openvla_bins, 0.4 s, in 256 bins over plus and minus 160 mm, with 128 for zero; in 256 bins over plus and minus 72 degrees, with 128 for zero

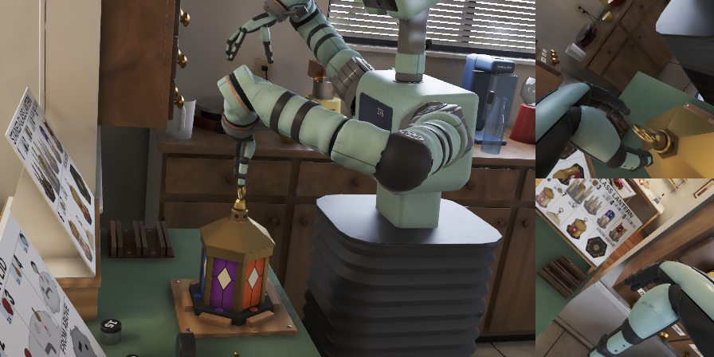R -41 -294 1597, -11 95 30, -97 -3 -26, 81, tips 13 -10 103, 18 89 104, 3 90 105. L -50 -4 1236, -10 95 29, 4 30 -95, 51, tips 13 -7 105, 18 -70 105, 4 -71 105. Base. Camera 649, 11 -95 -30

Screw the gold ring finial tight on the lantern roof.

129 128 127 128 128 128 255 128 128 128 128 128 128 128 128 128 129 129 126 136 60 107 160 128 128 128 128 128 128 128 128 128 128 128 128
